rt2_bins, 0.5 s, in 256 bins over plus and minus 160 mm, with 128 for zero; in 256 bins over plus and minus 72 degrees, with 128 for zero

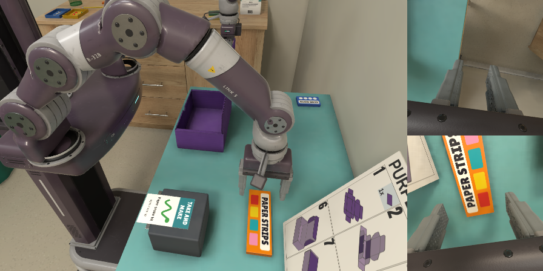R 543 -170 74, 0 -1 -100, -100 1 0, 81. L 393 417 132, 0 0 -100, -3 100 0, 34. Base. Camera 503 -582 599, -16 73 -66, 98 18 -4

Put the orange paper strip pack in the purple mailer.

0 128 129 93 128 128 131 35 128 128 128 128 128 128 163 128 128 128
